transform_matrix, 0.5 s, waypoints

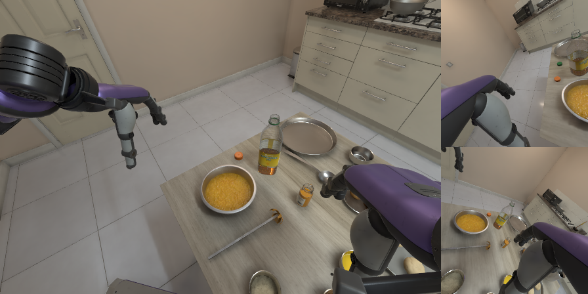R 453 -635 253, 0 0 -100, 100 0 0, 168, tips 26 -19 216, 41 182 218, 11 183 219, -17 70 116, -37 68 105. L 658 -85 254, 0 1 -100, -100 0 0, 168, tips 26 19 216, 41 -182 218, 11 -183 219, -17 -70 116, -37 -68 104. Camera 259 -457 679, 67 20 -72, 22 -97 -7
right matrix: 0.001 1.000 -0.002 0.453 1.000 -0.001 0.004 -0.635 0.004 -0.002 -1.000 0.253; gripper: 0.168; thumb: 0.026 -0.019 0.216; index: 0.041 0.182 0.218; middle: 0.011 0.183 0.219; ring: -0.017 0.070 0.116; little: -0.037 0.068 0.105
left matrix: 0.002 -1.000 0.001 0.658 -1.000 -0.002 0.006 -0.085 -0.006 -0.001 -1.000 0.254; gripper: 0.168; thumb: 0.026 0.019 0.216; index: 0.041 -0.182 0.218; middle: 0.011 -0.183 0.219; ring: -0.017 -0.070 0.116; little: -0.037 -0.068 0.104

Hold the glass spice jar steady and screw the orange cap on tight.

right matrix: 0.100 0.995 0.020 0.465 0.983 -0.101 0.154 -0.638 0.156 0.004 -0.988 0.242; gripper: 0.132; thumb: 0.027 0.002 0.217; index: 0.041 0.155 0.219; middle: 0.011 0.160 0.219; little: -0.037 0.068 0.104
left matrix: 0.002 -1.000 0.001 0.685 -1.000 -0.002 0.001 -0.125 -0.001 -0.001 -1.000 0.228; gripper: 0.132; thumb: 0.027 -0.002 0.217; index: 0.041 -0.155 0.219; middle: 0.011 -0.159 0.219; ring: -0.017 -0.069 0.117
